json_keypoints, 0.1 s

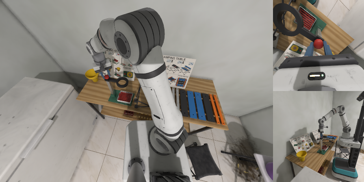R 459 379 289, 0 0 -100, -45 89 0, 33. Base. Camera -6 151 790, 55 1 -83, 1 -100 0
{"arm": {"points": [458.3, 378.5, 408.7, 470.5, 355.3, 288.7, 446.7, 402.2, 288.7]}, "base": [0.0, 0.0, 0.000]}

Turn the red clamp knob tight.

{"arm": {"points": [458.3, 377.8, 408.5, 458.0, 354.6, 288.4, 459.4, 401.1, 288.5]}, "base": [0.1, 0.0, 0.000]}
